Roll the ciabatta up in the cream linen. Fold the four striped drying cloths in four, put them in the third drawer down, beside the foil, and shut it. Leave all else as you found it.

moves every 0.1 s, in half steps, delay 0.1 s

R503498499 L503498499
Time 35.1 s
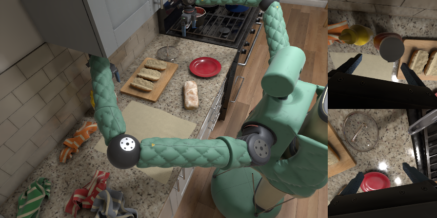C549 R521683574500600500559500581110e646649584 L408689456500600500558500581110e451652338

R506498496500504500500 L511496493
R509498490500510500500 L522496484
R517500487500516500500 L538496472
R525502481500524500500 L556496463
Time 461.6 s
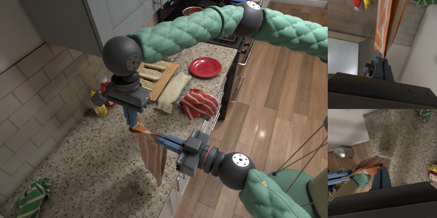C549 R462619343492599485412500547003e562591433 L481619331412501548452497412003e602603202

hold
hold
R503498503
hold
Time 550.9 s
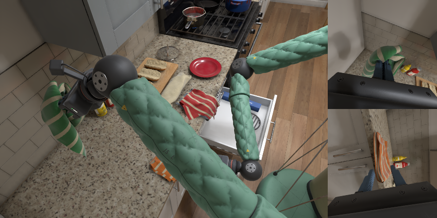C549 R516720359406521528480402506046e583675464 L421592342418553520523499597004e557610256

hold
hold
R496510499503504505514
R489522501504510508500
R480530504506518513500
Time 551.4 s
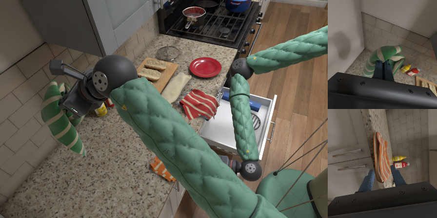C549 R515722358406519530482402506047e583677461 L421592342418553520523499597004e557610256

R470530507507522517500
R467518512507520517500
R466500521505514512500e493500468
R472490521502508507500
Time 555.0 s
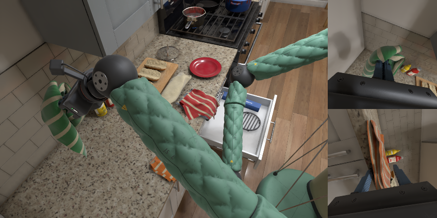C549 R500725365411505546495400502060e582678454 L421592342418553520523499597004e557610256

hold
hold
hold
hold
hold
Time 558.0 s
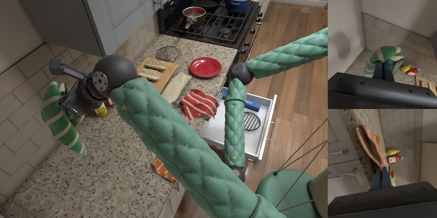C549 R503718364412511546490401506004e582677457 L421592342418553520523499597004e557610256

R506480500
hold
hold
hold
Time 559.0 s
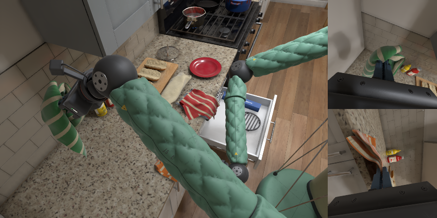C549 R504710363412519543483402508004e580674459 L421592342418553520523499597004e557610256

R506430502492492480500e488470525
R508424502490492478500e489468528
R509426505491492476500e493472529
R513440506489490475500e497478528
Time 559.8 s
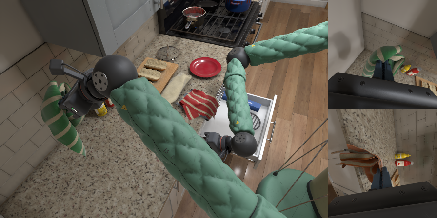C549 R509690365418550528452413516004e580665473 L421592342418553520523499597004e557610256

R556496514498494493500
R572498517497494495500e517508531
R581498522497494495500e521508534
R580498526500494494500e523510535
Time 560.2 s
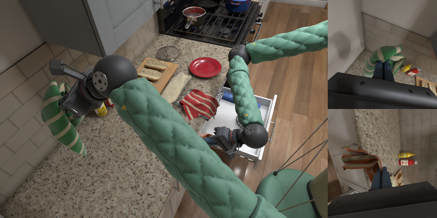C549 R523690368419554522448416515004e584666480 L421592342418553520523499597004e557610256

R574498530500496494500e524508537
R562500535497498495500
R550502541499498496500
R543506543
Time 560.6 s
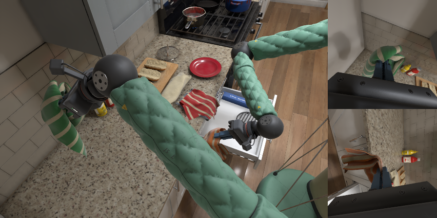C549 R537690376421557520444418514004e590668489 L421592342418553520523499597004e557610256

R540508544499502497500
R540514546
R539518548e533498548
R541522549
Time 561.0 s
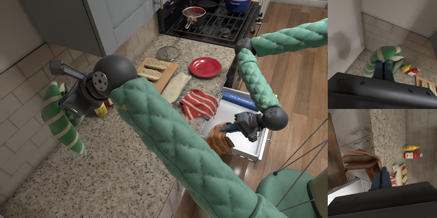C549 R545694385421558520444419515004e597668499 L421592342418553520523499597004e557610256

R539524550501502498500
R538530552
R540532551499502497500
R540534551
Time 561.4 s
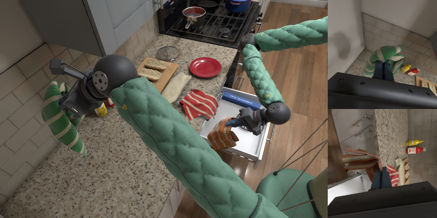C549 R555701398422560521443420516004e607670510 L421592343418553520523499597004e557610256

R538534552501502498500e544494548
R535536553501502498500e544490548
R536538551e546492546
R536538551499502497500e549492545
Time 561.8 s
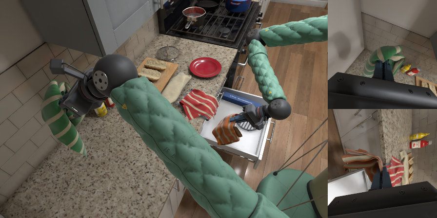C549 R561709408423560522442420516004e617668520 L421592343418553520523499597004e557610256

R536538551e549490543
R534536553e549486543
R535538553501502498500e550486541
R535536553e547482542
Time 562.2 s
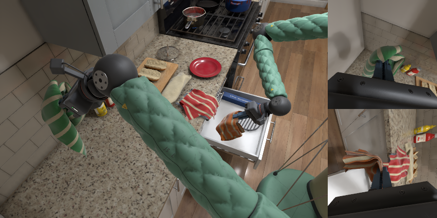C549 R569718420424561522441421518004e629666530 L421592343418553520523499597004e557610256

R534532553501502498500
R532530552
R530528552499502497500
R530528552499504497500
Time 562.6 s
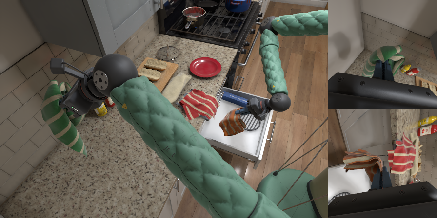C549 R575725431425562523441422519004e641662538 L421592343418553520523500597004e557610256

R529528553
R530528556500502500500e541472530
R530526556500504500500e535470528
R530526558
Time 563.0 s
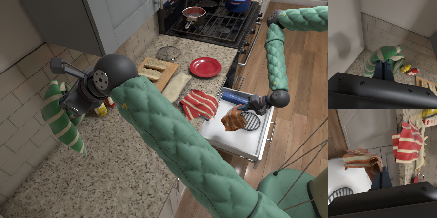C549 R582732446426562525441422521004e651656545 L421592343418553520523500597004e557610256

R528526555501504498500
R528526555
R527526555501502498500
R526526557500504500500
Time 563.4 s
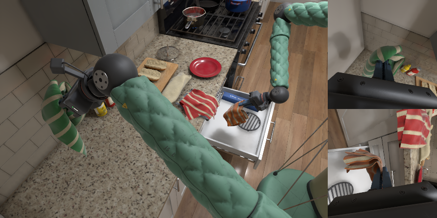C549 R587738457427563527441422521004e661650551 L421592343418553520523500597004e557610256

R528528555498504499500e528472517
R526528557499504497500
R523528553
R525528554501502498500
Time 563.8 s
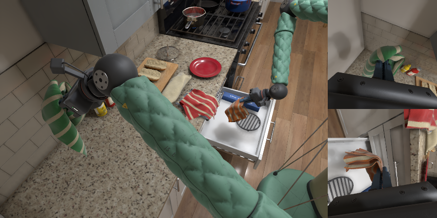C549 R592745469428564528441423524004e668644555 L421592343418553520523500597004e557610256

R525530554500504500500
R525530554
R521530553501502498500
R521532553501504498500
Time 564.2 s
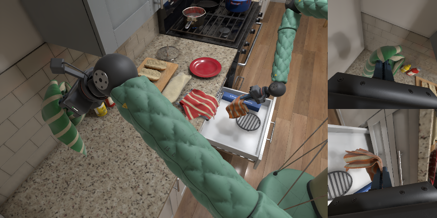C549 R598753483429564530441423525004e675640557 L421592343418553520523500597004e557610256

R520532548
R518534550500504500500e503492503
R518536550499504497500
R512536548
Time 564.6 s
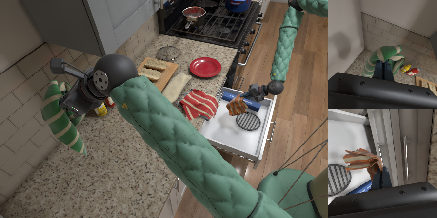C549 R601761494431565531441424527004e678638558 L421592343418553520523500597004e557610256

R511536545500502500500
R506520527
R504504508500502500500
hold
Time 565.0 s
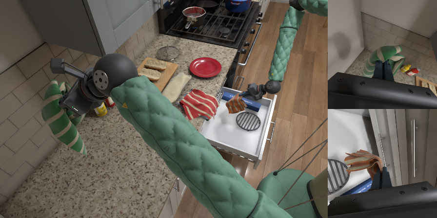C549 R602766499431564532442424527004e679638558 L421592343418553520523500597004e557610256

L504498495
hold
hold
R501496496
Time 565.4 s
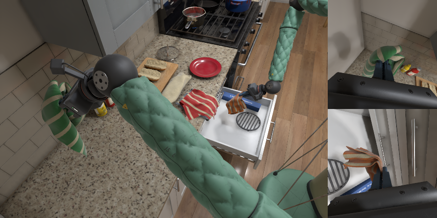C549 R602766499431564532442424528004e679638558 L421592343418553520523500597004e557610256

hold
R501496496
hold
hold
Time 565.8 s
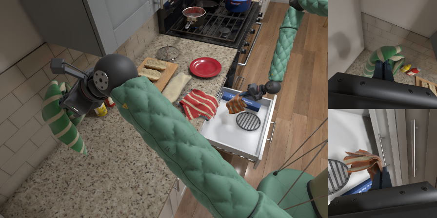C549 R602765499431564532442424528004e679638558 L421592343418553520523500597004e557610256

hold
hold
hold
hold
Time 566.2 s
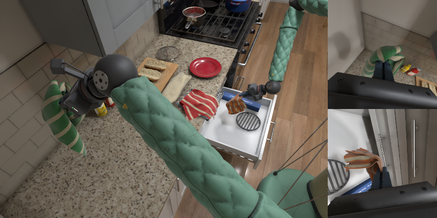C549 R602765499431564532442424528004e679638558 L421592343418553520523500597004e557610256

R501500503
R502516520
R504534541500502500500
R503542549500504500500
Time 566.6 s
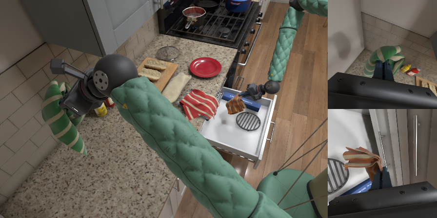C549 R602770504431564533442423528004e679638558 L421592343418553520523500597004e557610256

R501542549
R500542546500504500500
R499538544e483516493
R498530533
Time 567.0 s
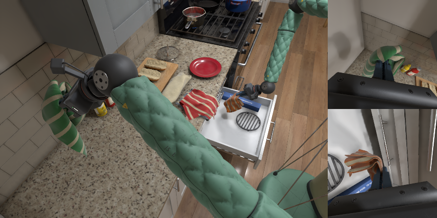C549 R602780514431564534443423529004e678641557 L421592343418553520523500597004e557610256

R499518523501502498500
R503508511
R502500501
hold
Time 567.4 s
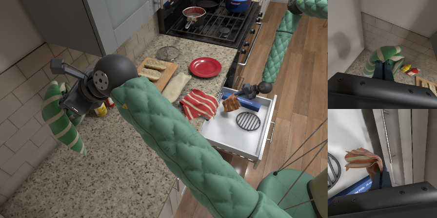C549 R601783518432565535443424530004e677642557 L421592343418553520523500597004e557610256

hold
hold
hold
hold
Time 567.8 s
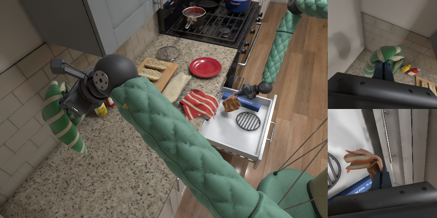C549 R601783518432565535443424530004e677642557 L421592343418553520523500597004e557610256

hold
hold
hold
hold
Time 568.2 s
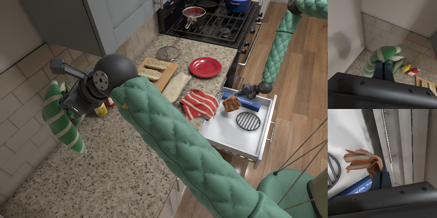C549 R601783518432565535443424530004e677642557 L421592343418553520523500597004e557610256

hold
hold
hold
hold
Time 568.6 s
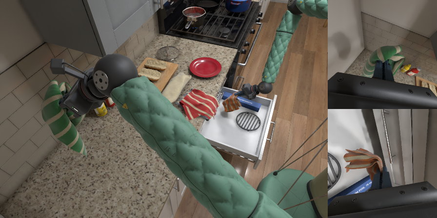C549 R601783518432565535443424530004e677642557 L421592343418553520523500597004e557610256

R499502496
R498508493499500502500
R495516490501500504500
R492522487503500505500
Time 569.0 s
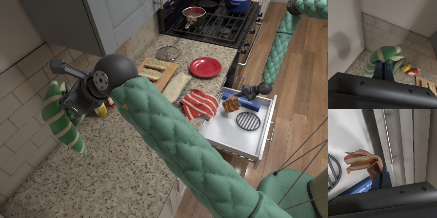C549 R601785517431563535444423529004e676645555 L421592343418553520523500597004e557610256

R488524486503500503500
R487524487503500503500
R487524487503500505500
R485524487
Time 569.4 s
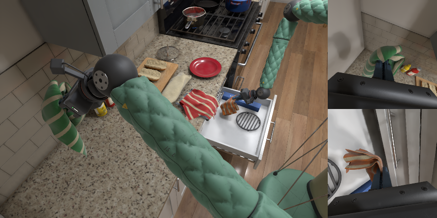C549 R597791514429560536446420528004e672652552 L421592343418553520523500597004e557610256

R482522490501500504500
R480520489503500505500
R482518490503500505500e473532481
R482518492503500505500
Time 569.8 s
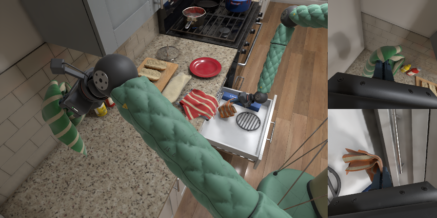C549 R593797512427557537449418526004e669659549 L421592343418553520523500597004e557610256

R479516493503500505500
R477516493
R472512495501502504500
R467510498503500505500
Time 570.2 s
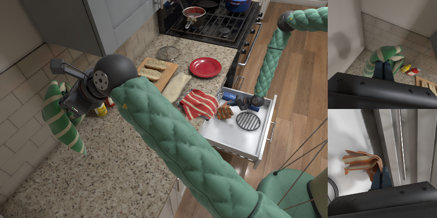C549 R586801511425554538452416525004e665664546 L421592343418553520523500597004e557610256

R463510499503500505500
R464508501
R471510499501500503500
R479512502503500505500
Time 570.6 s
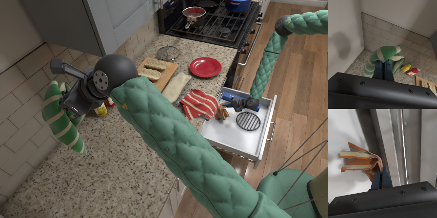C549 R579804511424552539454415524004e662668543 L421592343418553520523500597004e557610256

R487518500501500503500e479522481
R497522497e478520483
R503526499499500497500
R507532498497500495500
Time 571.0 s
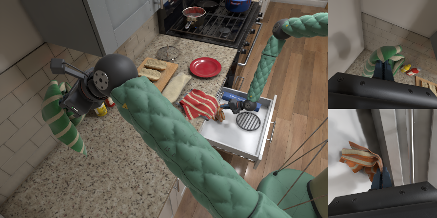C549 R578809511424552539454414524004e659672540 L421592343418553520523500597004e557610256

R509532499496500492500
R511530497496500492500
R515526500496502492500
R518524497496500492500
